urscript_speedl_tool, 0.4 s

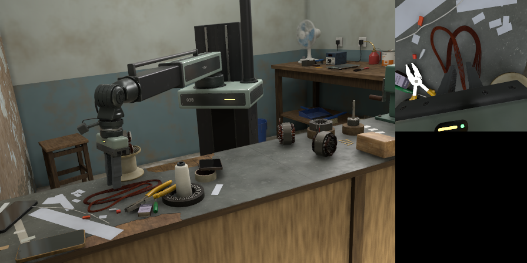R -285 413 970, -9 99 -7, -65 -1 76, 24. Camera 454, -2 28 96, 100 9 0

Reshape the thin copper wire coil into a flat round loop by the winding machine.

speedl(in_tool([-0.006, 0.000, 0.057, 0.00, 0.00, 0.00]), a=5)
rq_move(199)
